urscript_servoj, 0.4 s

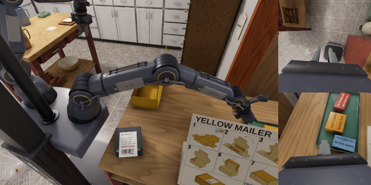R joints 69 55 -7 41 3 26 -4, 293 -914 53, 21 -59 -78, -94 -34 -1, 0. L joints -47 35 -28 78 -15 80 28, 487 90 287, 4 21 -98, 5 -98 -21, 28. Torso joints 573. Base. Camera -308 -606 710, 66 29 -70, 35 -93 -5
servoj([1.2076, 0.9524, -0.1248, 0.7215, 0.0566, 0.4560, -0.0762]) # right
rq_move(255) # right
servoj([-0.8124, 0.6163, -0.4919, 1.3597, -0.2644, 1.4042, 0.4831]) # left
rq_move(191) # left
set_torso([0.573])
set_base([0.000, 0.000, 0.0000])

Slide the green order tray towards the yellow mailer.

servoj([1.2160, 1.0377, -0.1316, 0.6367, 0.0607, 0.4431, -0.0607]) # right
servoj([-0.8120, 0.6158, -0.4921, 1.3606, -0.2648, 1.4036, 0.4827]) # left
set_base([0.000, 0.000, -0.0001])
